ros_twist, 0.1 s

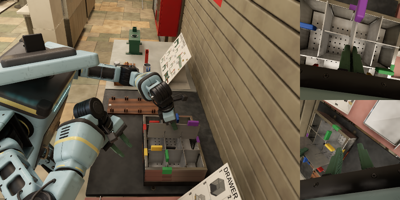R 427 -167 292, 53 5 -84, -53 -76 -38, 33. L 624 62 208, 40 4 -92, 11 -99 1, 3. Base. Camera 505 -709 938, -1 79 -61, 100 6 7

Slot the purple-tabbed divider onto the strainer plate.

right_twist: {linear: {x: 0.000, y: 0.000, z: 0.000}, angular: {x: 0.00, y: 0.00, z: 0.00}}
right_gripper: {position: 0.033}
left_twist: {linear: {x: 0.000, y: 0.003, z: -0.036}, angular: {x: 0.00, y: 0.00, z: 0.00}}
left_gripper: {position: 0.000}
cmd_vel: {linear: {x: 0.000, y: 0.000}, angular: {z: 0.00}}
